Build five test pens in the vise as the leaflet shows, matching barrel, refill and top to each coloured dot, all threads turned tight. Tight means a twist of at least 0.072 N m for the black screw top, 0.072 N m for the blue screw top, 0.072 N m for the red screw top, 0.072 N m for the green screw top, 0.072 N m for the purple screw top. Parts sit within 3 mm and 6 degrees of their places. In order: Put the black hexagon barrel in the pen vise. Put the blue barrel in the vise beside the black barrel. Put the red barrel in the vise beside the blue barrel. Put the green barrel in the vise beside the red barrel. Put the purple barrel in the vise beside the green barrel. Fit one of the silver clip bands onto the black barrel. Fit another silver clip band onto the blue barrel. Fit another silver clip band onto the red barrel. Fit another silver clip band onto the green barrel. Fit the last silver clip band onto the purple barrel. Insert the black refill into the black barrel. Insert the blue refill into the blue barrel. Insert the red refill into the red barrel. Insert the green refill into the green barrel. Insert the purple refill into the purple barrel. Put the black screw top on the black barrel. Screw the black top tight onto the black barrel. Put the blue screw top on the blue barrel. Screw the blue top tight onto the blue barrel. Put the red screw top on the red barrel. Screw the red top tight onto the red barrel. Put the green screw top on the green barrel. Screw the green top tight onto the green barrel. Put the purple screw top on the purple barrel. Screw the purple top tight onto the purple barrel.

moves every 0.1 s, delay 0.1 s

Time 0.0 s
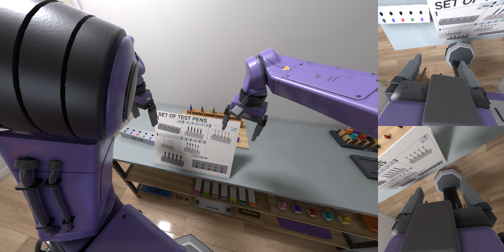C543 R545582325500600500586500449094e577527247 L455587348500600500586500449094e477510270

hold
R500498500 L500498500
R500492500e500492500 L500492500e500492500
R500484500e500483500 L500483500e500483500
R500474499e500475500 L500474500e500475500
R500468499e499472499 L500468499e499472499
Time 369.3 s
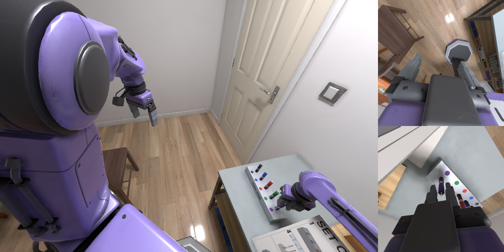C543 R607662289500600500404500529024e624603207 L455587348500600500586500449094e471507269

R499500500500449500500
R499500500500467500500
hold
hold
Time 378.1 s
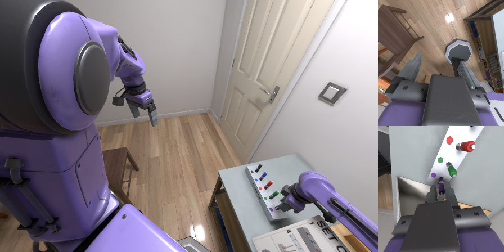C543 R606663289500600500572500570024e625598208 L455587348500600500586500449094e471507269

R500499500500451500500
R500500500500441500500e498506499
R500500500500438500500
R500500500500438500500e498506500
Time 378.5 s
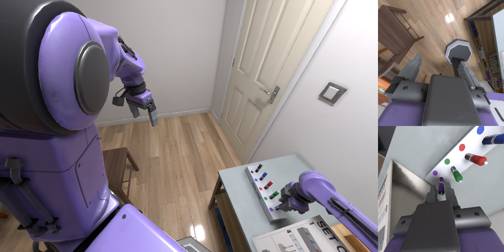C543 R606662289500600500526500596024e625600207 L455587348500600500586500449094e471507269

R500500500500437500500
R500500500500437500500e498506499
R500500500500437500500
R500500500500438500500e498506499
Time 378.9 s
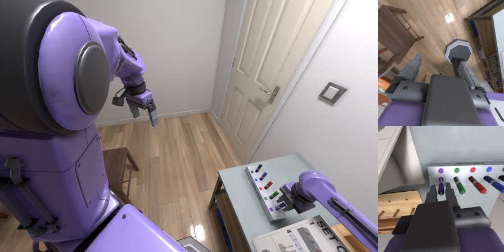C543 R606662289500600500456500590024e624601207 L455587348500600500586500449094e471507269

R500500500500438500500
R500500500500438500500e498506499
R500500500500437500500
R500500500500437500500e498506499
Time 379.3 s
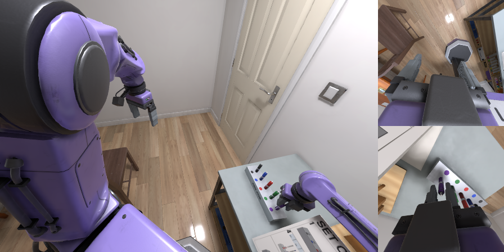C543 R607662289500600500408500538024e624603207 L455587348500600500586500449094e471507269

R500500500500448500500
R500500500500468500500
R499500499500486500500
hold
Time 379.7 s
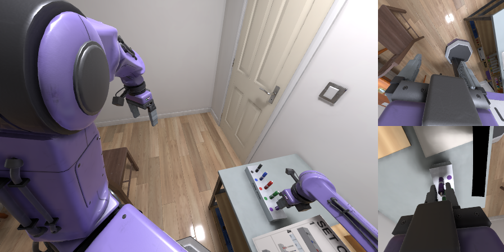C543 R607662289500600500401500484024e623603207 L455586348500600500586500449094e471507269

hold
R500500500
R500500500500501500494
hold
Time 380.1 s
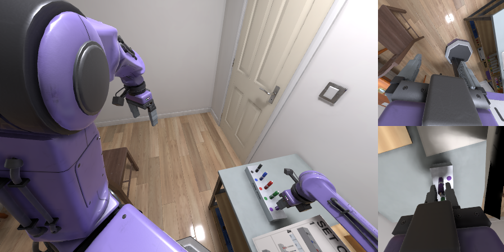C543 R606662289500600500401500483023e623603207 L455586348500600500586500449094e471507269

R500500500500500500494
hold
R500500500500500500495
hold
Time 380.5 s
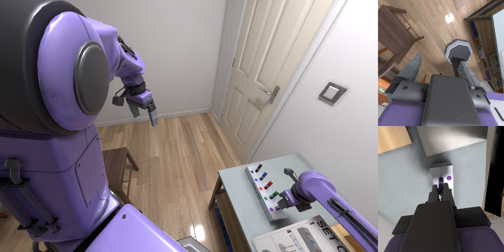C543 R606662289500600500401500483014e623603207 L455586348500600500586500449094e471507269

R500500500500503500500
R500500500500520500500e500500500
R500500500500540500500
R500500500500555500500e501497499
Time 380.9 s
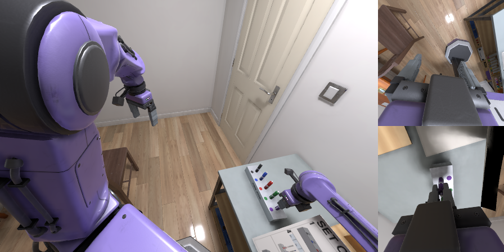C543 R606662289500600500400500494014e623603207 L455586348500600500586500449094e471507269

R500500500500561500500
R500500500500562500500e501497500
R500500500500562500500
R500500500500562500500e501497501
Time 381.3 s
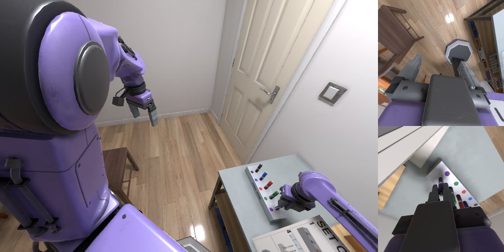C543 R606662289500600500419500559014e624602207 L455587348500600500586500449094e471507269

R500500500500563499500
R500500500499563500500e501497501
R500500500499563500500
R500500499500562500500e501497500
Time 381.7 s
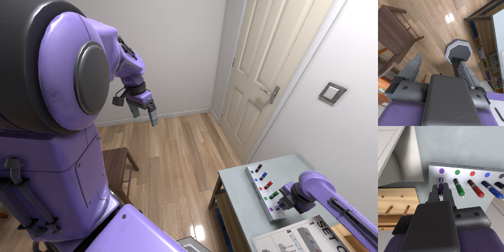C543 R606662289500600500479500598014e624600207 L455587348500600500586500449094e471507269

R500500499500562500500
R500500499500562500500e501497499
R500500499499559500500
R500500500499543500500
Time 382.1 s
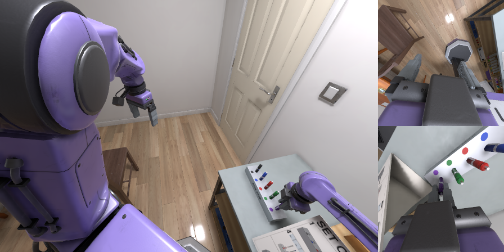C543 R606662289500600501549499587014e625599207 L455587348500600500586500449094e471507269

hold
hold
R500500499
R500500499500500500500
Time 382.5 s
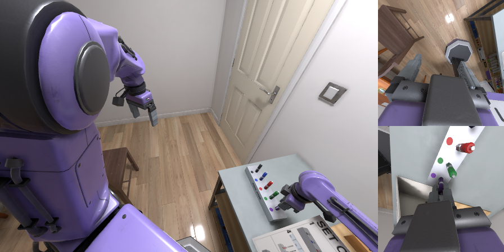C543 R606663289500600500571500570014e625598208 L455587348500600500586500449094e471507269

hold
R500500499500500500510
hold
hold
hold
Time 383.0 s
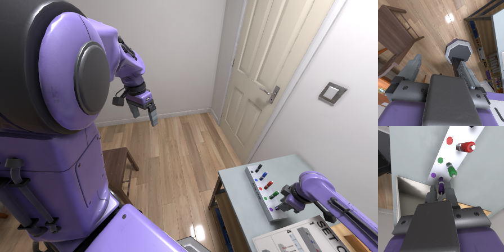C543 R606663289500600500571500570024e625598208 L455587348500600500586500449094e471507270

R500500501500489500500e499504500
R500500501500470500500
R500500500500452500500e498506500
R500499500500442500500
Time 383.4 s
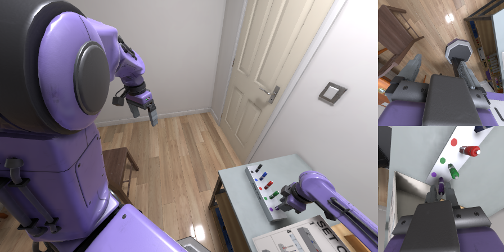C543 R606662289500600500551500586024e625599208 L455587348500600500586500449094e471507269

R500500500500438500500e498505499
R500500500500437500500
R500500500500437500500e498506499
R500500500500438500500
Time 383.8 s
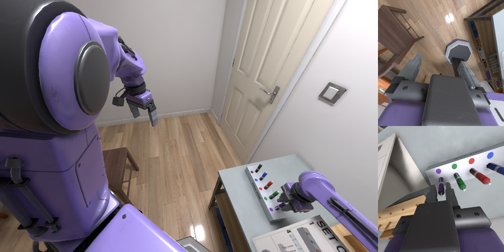C543 R606663289500600500481500598024e624601207 L455587348500600500586500449094e471507269

R500500500500438500500e498506499
R500500500500438500500
R500500500500437500500e498506499
R500499500500437500500
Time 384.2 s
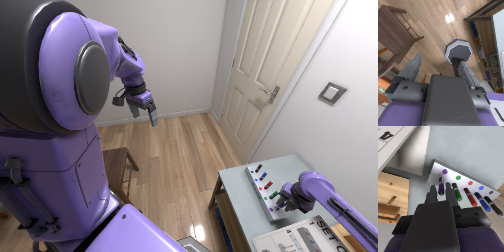C543 R607663289500600500421500562024e624602207 L455587348500600500586500449094e471507269

R500500500500437500500e498506498
R500500500500438500500
R500500500500449500500
R500500500500468500500
